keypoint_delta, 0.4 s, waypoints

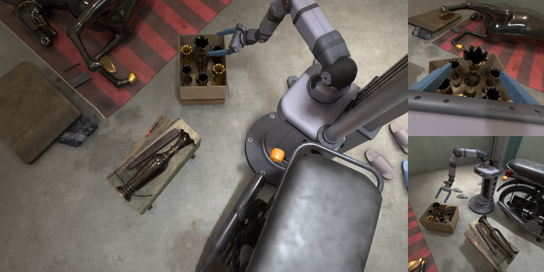R 58 1118 910, -78 56 28, 34 0 94, 128. Camera 1517, 0 95 33, 100 0 0

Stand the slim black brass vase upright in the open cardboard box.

R519483493501500499499501500
